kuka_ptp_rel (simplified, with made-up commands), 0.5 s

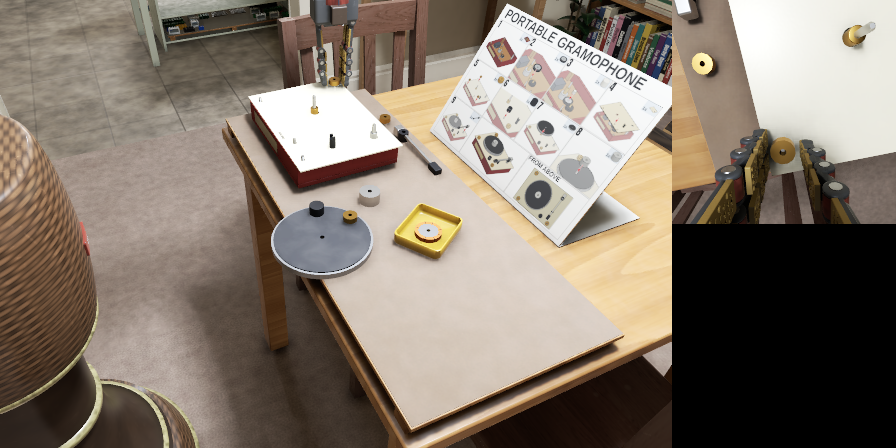R joints -20 55 18 49 0 57 120, 767 272 112, 0 0 -100, -98 17 0, 31. Torso joints 254. Base. Camera 294 -766 658, 32 69 -65, 91 -42 0

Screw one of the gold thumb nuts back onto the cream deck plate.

PTP_REL {A1 0.07, A2 -0.04, A3 0.02, A4 0.13, A5 0.08, A6 0.06, A7 -63.37}
